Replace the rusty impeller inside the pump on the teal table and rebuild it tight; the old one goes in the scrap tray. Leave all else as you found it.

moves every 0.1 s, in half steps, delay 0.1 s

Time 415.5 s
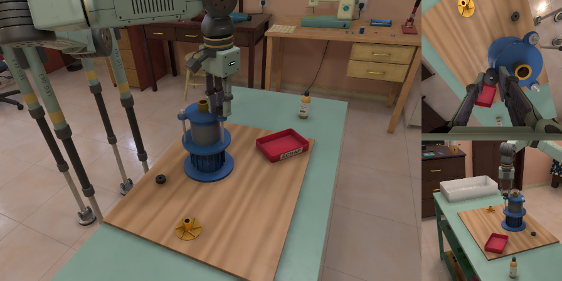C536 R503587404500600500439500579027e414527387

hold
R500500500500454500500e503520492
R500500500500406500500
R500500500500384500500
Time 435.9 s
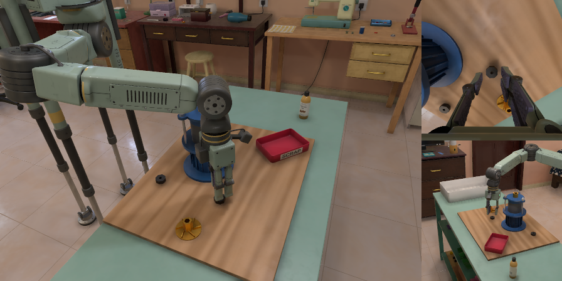C536 R499622377501600500539499408039e409548382

R498368514
R494366521502502500500
R492370533
R491380545502502502500
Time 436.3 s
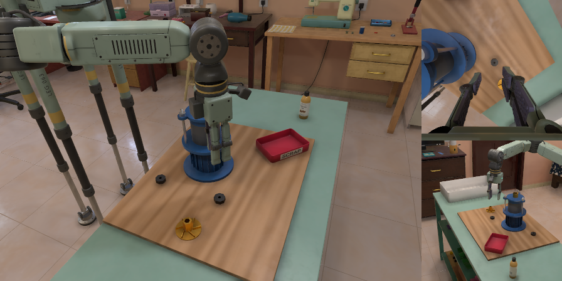C536 R498598381501600500538500407042e407537384

R488396559
R486416571e493458515
R482440584500502500500e495490503
R480464598e496502499
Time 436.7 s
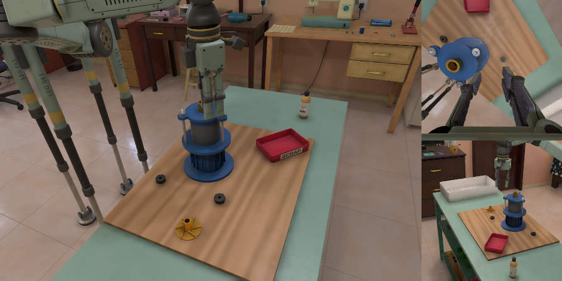C536 R495577394500600500537500407042e406526387

R480488596
R483506578
R489524553
R496540526
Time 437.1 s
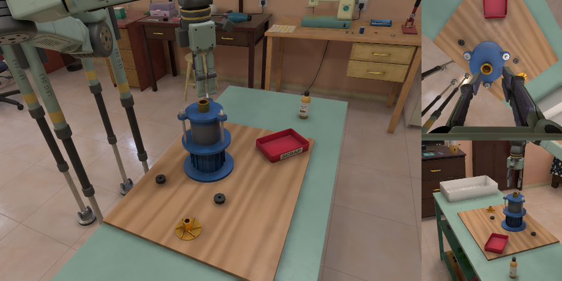C536 R491576413501600499537499407042e405525388

R499538506
hold
hold
hold
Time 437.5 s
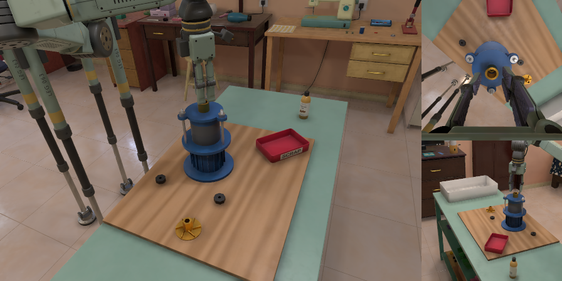C536 R491581413500600500536500407042e405527387

R500520500
R500540500
R500542500
R500528500
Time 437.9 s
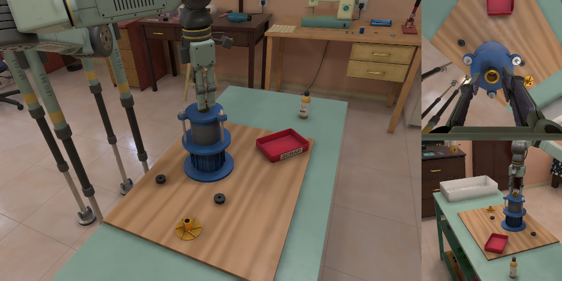C536 R491587413500600500536500407042e405530386

R500514500
hold
hold
R500500500500500500460
R500500500500500500460
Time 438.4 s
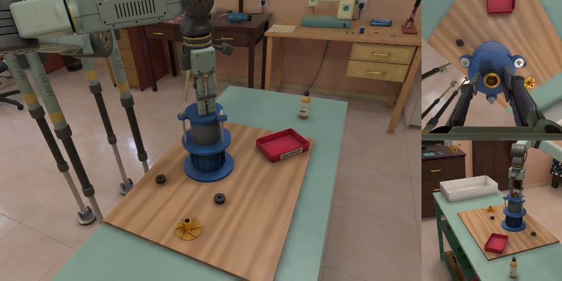C536 R491589413500600500536500407042e405530386

R500500500500500500460
R500500500500500500461
hold
hold
